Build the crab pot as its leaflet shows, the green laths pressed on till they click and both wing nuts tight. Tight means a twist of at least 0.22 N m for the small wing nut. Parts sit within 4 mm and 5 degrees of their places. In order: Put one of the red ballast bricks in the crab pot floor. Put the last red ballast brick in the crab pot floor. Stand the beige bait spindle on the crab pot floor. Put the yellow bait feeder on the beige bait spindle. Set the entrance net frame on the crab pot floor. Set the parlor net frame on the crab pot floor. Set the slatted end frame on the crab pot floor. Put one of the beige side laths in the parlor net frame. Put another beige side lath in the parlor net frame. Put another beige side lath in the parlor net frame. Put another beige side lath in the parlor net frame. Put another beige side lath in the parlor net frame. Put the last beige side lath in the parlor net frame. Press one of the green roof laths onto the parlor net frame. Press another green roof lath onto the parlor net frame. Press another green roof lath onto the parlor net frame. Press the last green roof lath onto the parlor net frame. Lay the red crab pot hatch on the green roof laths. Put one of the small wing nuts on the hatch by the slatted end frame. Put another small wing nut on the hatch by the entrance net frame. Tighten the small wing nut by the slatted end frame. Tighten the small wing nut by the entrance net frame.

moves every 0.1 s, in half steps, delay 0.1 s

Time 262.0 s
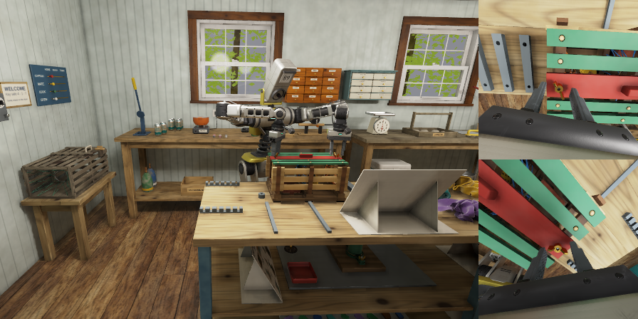C516 R553589583497600501466500406045e483535596 L635589587500600500401500514046e658533656

R500500500498472496460 L500500500500500500460
R500500500499494499460 L500500500500500500460
R500500500500500500463 L500500500500500500460
hold
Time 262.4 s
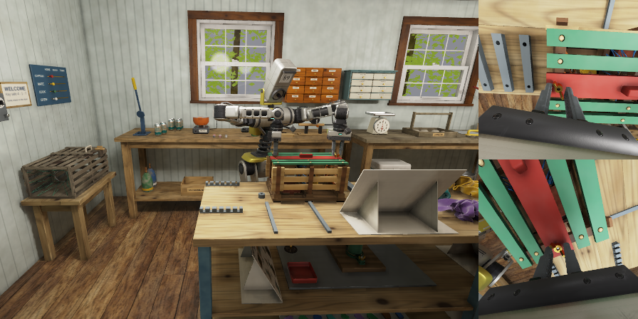C516 R553589584500600499488499401007e482535596 L635589587500600500401500514011e658533656

R500500497500504500500 L500500500500502500500
R500500497500540500500e500490503 L500500500500536500500
R500500497500584500500 L500500500500580500500
R500500497500608500500 L500500500500604500500
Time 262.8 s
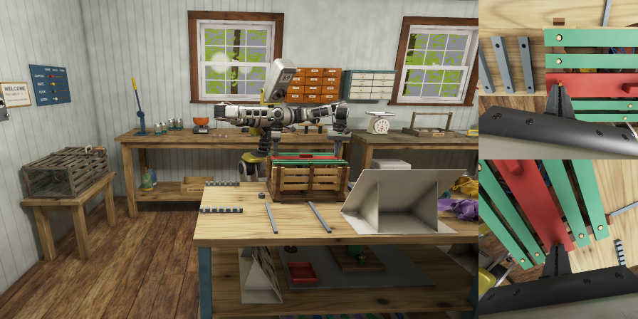C516 R553589584500600500476500403003e482534596 L635589587500600500403500525003e658533656

R500500497500614500500 L500500500500610500500
R500500497499614501500e503484503 L500500500500610500500
R500500497499614501500 L500500500500608500500
R500500497500614500500 L500500500500608500500
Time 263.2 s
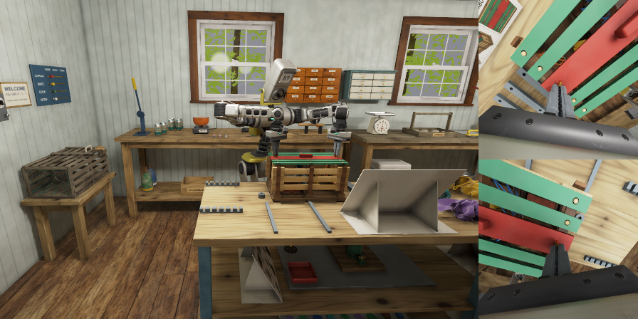C516 R553589584500600500412500452003e482532597 L635589587500600500451500587003e659535656

R500500497500614500500 L500500500500610500500e500502500
R500500497500614500500e502486504 L500500500500610500500
R500500497500614500500 L500500500500610500500
R500500497500614500500 L500500500500610500500
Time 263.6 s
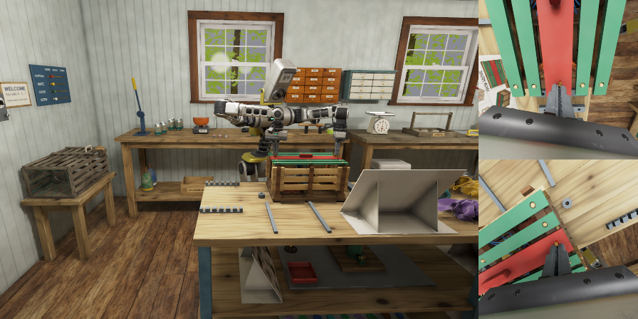C516 R553589584500600500406500534003e482530597 L635589587500600500531500595003e659536656

R501500499500614500500e504484504 L500500500500610500500
R501500499500616500500 L500500500500608500500
R500500497500612500500 L500500500500606500500
R500500497500576500500 L500500500501572499500
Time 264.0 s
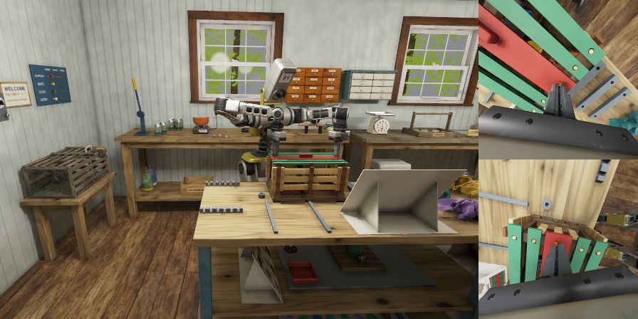C516 R553589584500600500465500594003e482527598 L635589587499600500591501541003e659538655

R500500497500530500500 L500500500501528499500
L500500500500506500500
R500500497500502500500
hold
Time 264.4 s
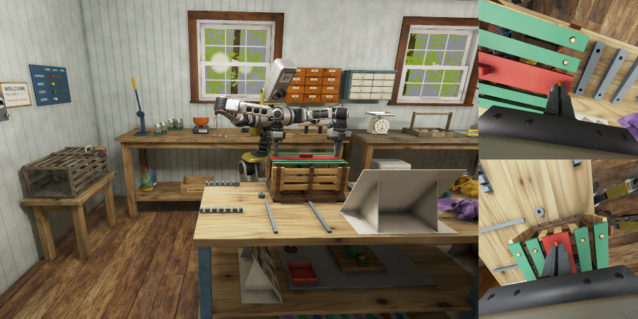C516 R553589584500600500497500600003e483526598 L635589587500600500600500509003e659539655

R500500497500500500540 L500500500500500500540
R500500497500500500540 L500500500500500500540
R500500500500500500535 L500500500500500500535
hold
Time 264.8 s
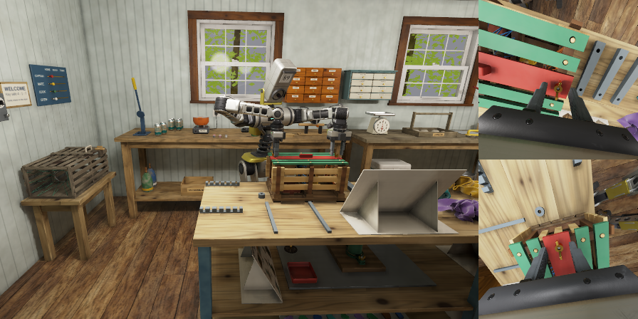C516 R553589583500600501498499600043e483526598 L635589587500600500600500509043e659539655

R500500500500498500500 L500500500500496500500
R500500500500462500500 L500500500500462500500
R500500500500416500500e499504499 L500500500500420500500
R500500500500394500500 L500500500500400500500
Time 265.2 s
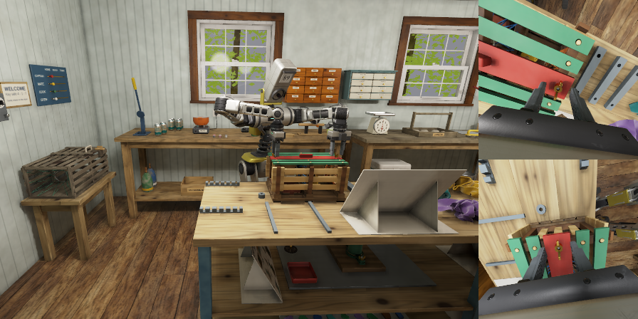C516 R553589583500600501477499597046e482527598 L635589587500600500596500529046e659539655

R500498500500388500500 L500500500500394500500e497486500
R500500500500388500500 L500500500500392500500
R499500499500388500500 L500498500500394500500
R500500500500386500500 L500500500500394500500
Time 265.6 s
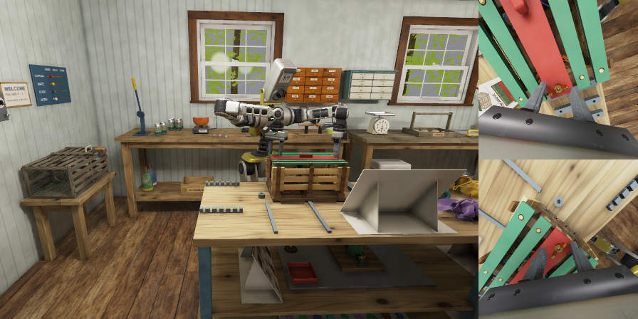C516 R553589583500600500407499537046e482530597 L635589587500600500536500593046e659536655

R500498500500386500500e499506499 L500500500500392500500
R500500500500388500500 L500500500500392500500
R500500500500388500500 L500500500500394500500
R500500500500388500500 L500500500500394500500
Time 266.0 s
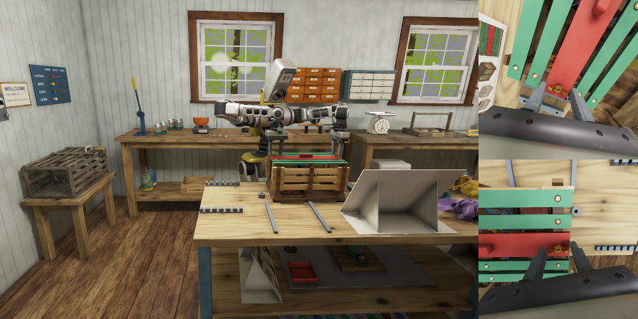C516 R553588583499600500407499464046e482531597 L635589587500600500466500594046e659536655

R500500500501388499500e499508499 L500498500500396500500
R500500500501388499500 L500500500500430500500
R500500500500388500500 L500500500500472500500
R500502500500386500500
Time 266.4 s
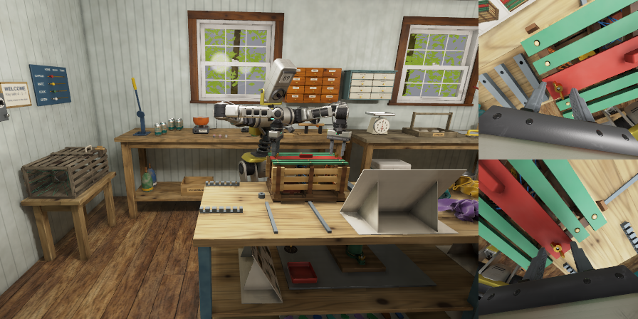C516 R553588583500600500466500406046e482534596 L635589587500600500418500557046e659534656

R500500500500386500500e499506499
R500500500500388500500
R501500499500388500500
R500500500500388500500
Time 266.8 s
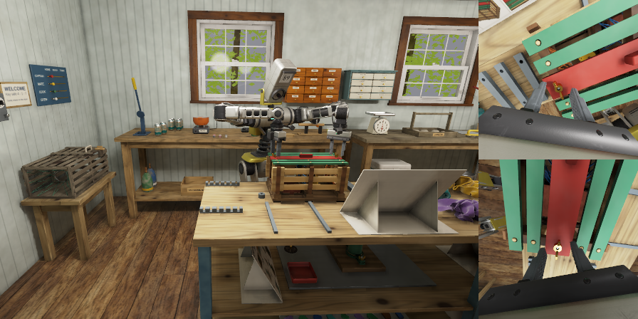C516 R553589583500600500559500419046e482537595 L635588587500600500417500556046e659534656

R500500500500388500500e497502500
R500500500500388500500
R500500500500386500500
R500500500500386500500
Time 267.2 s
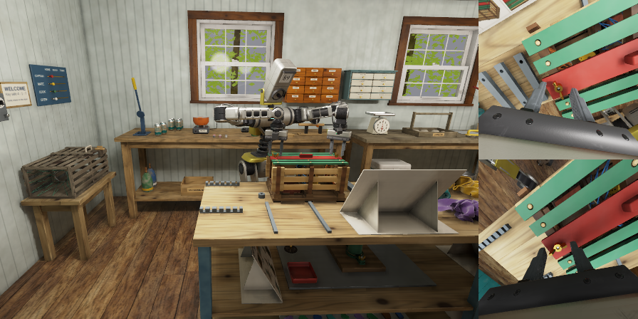C516 R553588583500600500598500480046e482537595 L635588587500600500417500556046e659534656

R500500500500388500500
R500500500501388501500e501504499
R500500500501390501500
R500500500500426500500
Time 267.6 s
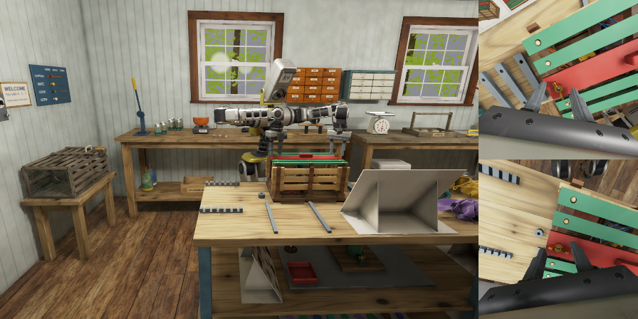C516 R553588583500600500579500561046e482540595 L635588587500600500417500556046e659534656

R500502500500472500460 L500500500500500500460
R500500500500494500460 L500500500500500500460
R500500500500500500460 L500500500500500500460
L500500500500500500486
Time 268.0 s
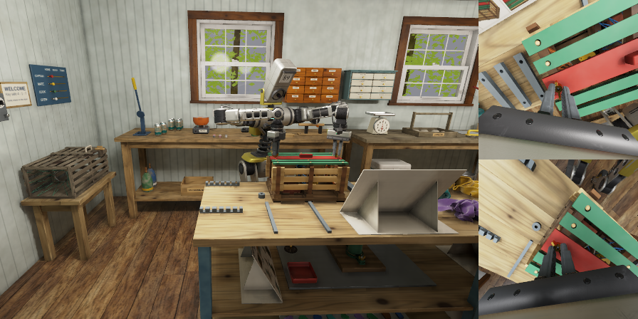C516 R553589583500600500562500578003e482540595 L635588587500600500417500556004e659534656

hold
hold
R500500500500504500500 L500500500500502500500
R500500500499538501500 L500500500500534500500
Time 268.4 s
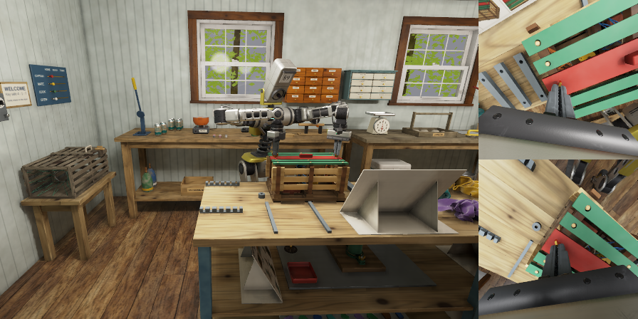C516 R553589583500600500563500578003e482540595 L635588587500600500418500557003e659534656

R500500500499582501500 L500500500500574500500
R500500500500604500500e497488503 L500500500500592500500
R500500500500608500500 L500500500500596500500
R500500500499608499500 L500502500500598500500e500500500
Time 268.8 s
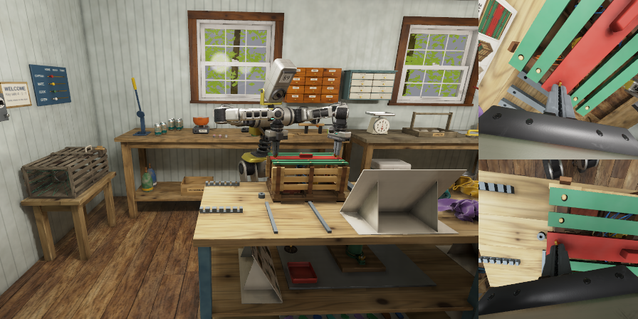C516 R553589583500600500596500527003e482539595 L635588587500600500459500591003e659536655

R500500500499610499500 L500502500500598500500
R500500500499610499500 L500502500500598500500
R501500501499610501500 L500502500500598500500
R503500500499610501500e501490501 L500502500500598500500
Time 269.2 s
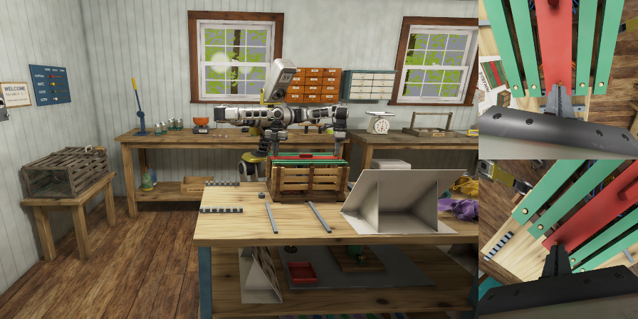C516 R553589583500600500585500447003e481538595 L635589587500600500532500595003e659536655

R500500500500608500500 L500502500500598500500
R500500500500608500500 L501502499500598500500
R501500499500610500500e500488503 L501502499500598500500
R501500499500610500500 L501502499500598500500
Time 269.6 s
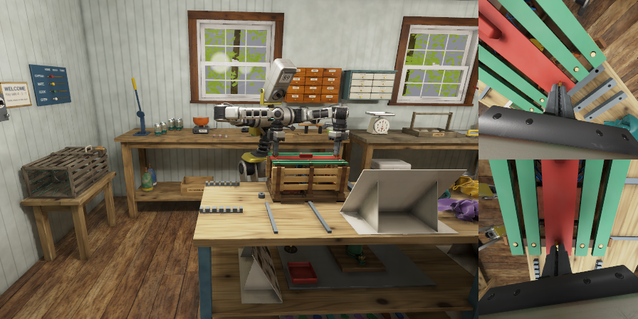C516 R553589584500600500518500402003e482536596 L635589587500600500588500548003e659538655

R501500499500610500500 L501502499500596500500
R500500497500610500500e500488503 L501502499500564500500
R501500496500610500500 L500502500500526500500
R501500496499610501500
